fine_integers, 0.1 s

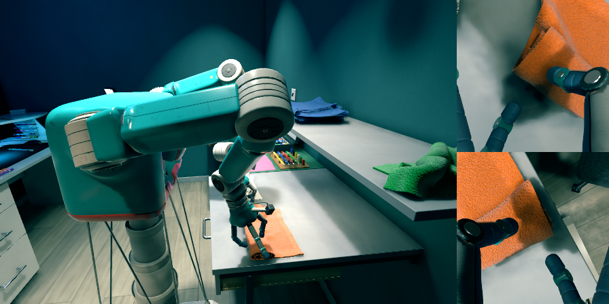R 362 -147 818, 31 -1 -95, -91 -27 -30, 41, tips 0 -27 123, 96 0 109, 0 27 123, -96 0 109. L 364 67 818, 32 0 -95, 91 -27 30, 40, tips 0 26 123, 94 0 111, 0 -27 123, -95 0 110. Base. Camera 276 -725 1298, 4 94 -33, 100 -5 -3
36215,-14734,81840,-23359,17688,-3826,4069,0,-2692,12303,9595,0,10885,0,2716,12342,-9601,0,10879,36407,6701,81805,23275,17706,3806,3958,0,2641,12316,9358,0,11093,0,-2657,12310,-9457,0,10982,0,0,0

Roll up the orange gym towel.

36272,-14740,81710,-23370,17710,-3817,4473,0,-2992,12304,9629,0,10868,0,3016,12342,-9621,0,10872,36464,6694,81777,23273,17715,3803,4533,0,3041,12316,9602,0,10846,0,-3059,12310,-9597,0,10848,-2,0,0
